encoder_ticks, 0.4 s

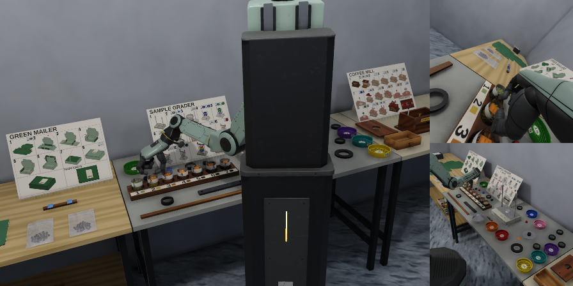R joints -48 28 65 42 -74 -69, 379 559 72, -6 14 -99, -38 91 15, 15, tips 22 32 128, 23 80 130, 8 52 89, -14 48 80. Torso joints 667. Base. Camera -1177 72 957, 90 11 -42, 9 -99 -6
1499,2367,2788,2526,1200,1259,15,22,32,128,23,80,130,8,52,89,-14,48,80,667,0,0,2048

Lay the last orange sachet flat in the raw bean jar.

1498,2372,2797,2523,1190,1270,15,22,32,128,23,81,130,8,52,89,-14,48,80,667,0,0,2048
